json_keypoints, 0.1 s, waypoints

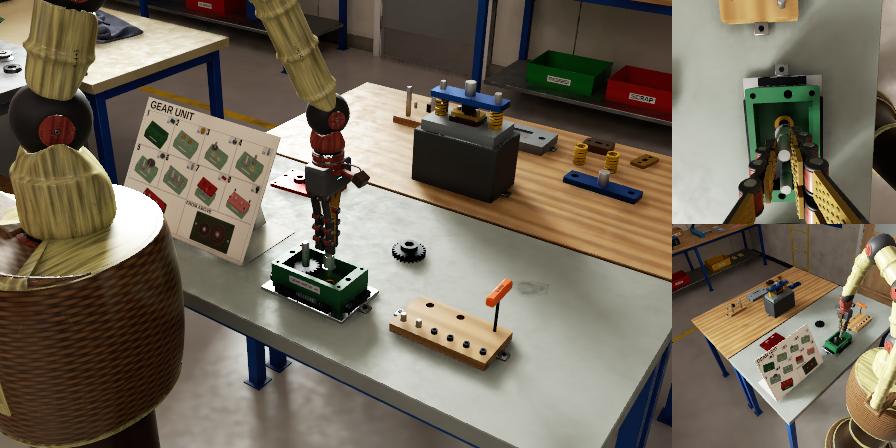R 481 -200 136, 0 -1 -100, -100 -8 0, 14. Base. Camera -575 -1124 981, 66 56 -50, 65 -76 0
{"arm": {"points": [480.2, -199.4, 255.8, 497.4, -198.9, 135.9, 463.7, -201.5, 135.8]}, "base": [0.0, 0.0, 0.000]}

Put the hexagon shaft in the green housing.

{"arm": {"points": [480.9, -200.5, 247.7, 491.7, -200.1, 127.8, 471.5, -201.7, 127.7]}, "base": [0.2, -0.6, 0.000]}
